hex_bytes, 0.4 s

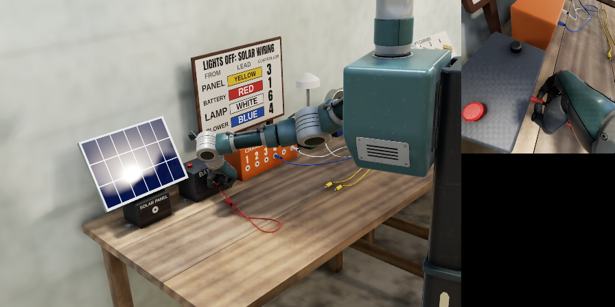R -107 735 1527, -34 93 16, 77 17 62, 0, tips 16 36 105, 19 56 108, 6 45 63, -10 43 56, -22 42 51. Base. Camera 770, -3 37 93, 100 8 0

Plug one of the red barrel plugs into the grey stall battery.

7E47FE7F6800800800FFF8047C78297F38308278007FD7EA8008008008008008008057FD7FF
